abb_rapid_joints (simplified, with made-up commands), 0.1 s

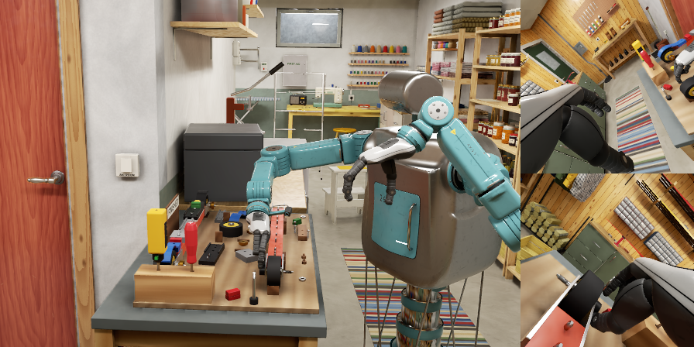R joints 88 29 -92 86 86 -26 -4, 581 6 966, 17 29 -94, 48 81 34, 21, tips 17 21 125, 15 72 126, 6 44 74. L joints 76 57 -23 119 73 -101 31, 471 294 1201, 16 -4 -99, -96 23 -16, 80, tips 15 2 124, 24 -91 126, 6 -95 125. Torso joints 304. Base. Camera 1207 1203 1495, -45 -87 -21, -89 46 1
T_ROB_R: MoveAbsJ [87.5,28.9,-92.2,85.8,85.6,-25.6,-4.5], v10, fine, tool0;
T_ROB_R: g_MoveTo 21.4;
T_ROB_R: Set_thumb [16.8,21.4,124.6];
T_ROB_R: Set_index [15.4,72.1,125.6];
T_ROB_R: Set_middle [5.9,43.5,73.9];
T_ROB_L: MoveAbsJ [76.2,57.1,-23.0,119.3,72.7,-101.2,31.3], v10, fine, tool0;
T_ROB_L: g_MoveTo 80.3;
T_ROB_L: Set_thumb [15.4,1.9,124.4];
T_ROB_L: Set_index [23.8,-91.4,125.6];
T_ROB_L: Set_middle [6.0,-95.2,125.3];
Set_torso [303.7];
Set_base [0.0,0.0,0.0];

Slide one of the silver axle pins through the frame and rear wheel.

T_ROB_R: MoveAbsJ [91.1,33.3,-91.7,91.3,82.2,-28.7,3.1], v300, fine, tool0;
T_ROB_R: g_MoveTo 21.5;
T_ROB_R: Set_thumb [15.6,21.3,124.6];
T_ROB_R: Set_index [15.3,71.9,125.6];
T_ROB_R: Set_middle [5.7,43.8,73.6];
T_ROB_L: MoveAbsJ [75.9,51.0,-29.6,118.9,64.6,-100.7,36.0], v300, fine, tool0;
T_ROB_L: g_MoveTo 59.8;
T_ROB_L: Set_thumb [15.4,-10.2,124.4];
T_ROB_L: Set_index [23.8,-80.4,125.6];
T_ROB_L: Set_middle [6.0,-83.2,125.3];
Set_base [0.1,0.0,0.0];
